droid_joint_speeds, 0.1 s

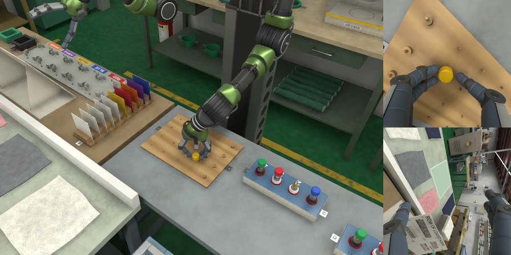R joints 14 15 117 0 -109 0, 649 -363 402, 87 -22 -44, 43 -11 90, 126, tips 0 -75 146, 12 74 147, -12 74 147. L joints -1 6 75 37 -59 113, 529 155 23, 1 0 -100, 58 -82 0, 30, tips 0 24 145, 12 -23 147, -12 -23 146. Torso joints 819. Base. Camera 1138 626 897, -56 -45 -69, -61 79 -1

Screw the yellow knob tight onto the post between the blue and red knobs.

[0.00, 0.00, -0.01, 0.00, 0.00, 0.00, 0.00, 0.000, 0.000, 0.000, 0.000, 0.000, 0.000, 0.000, 0.000, 0.000, 0.00, 0.00, -0.01, 0.00, 0.00, 0.00, 0.81, 0.000, -0.038, 0.000, 0.000, 0.044, 0.001, 0.000, 0.038, 0.001, 0.000, 0.000, 0.000, 0.00]
